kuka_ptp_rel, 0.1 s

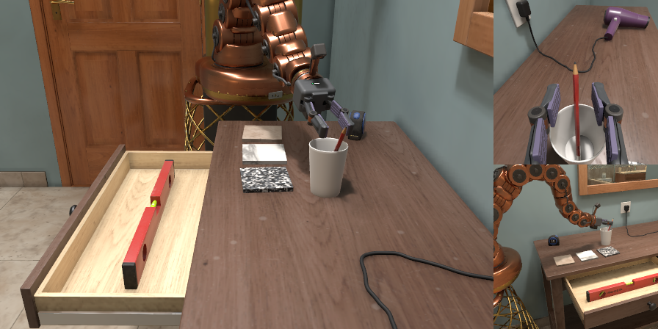R joints -20 15 10 30 -6 -19 -14, 750 193 941, 92 26 -29, 27 -96 0, 38. Torso joints 579. Camera 1562 37 1230, -91 -1 -41, -1 100 0

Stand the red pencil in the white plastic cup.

PTP_REL {A1 0.21, A2 -0.15, A3 -0.05, A4 0.22, A5 0.03, A6 -0.14, A7 -0.09}
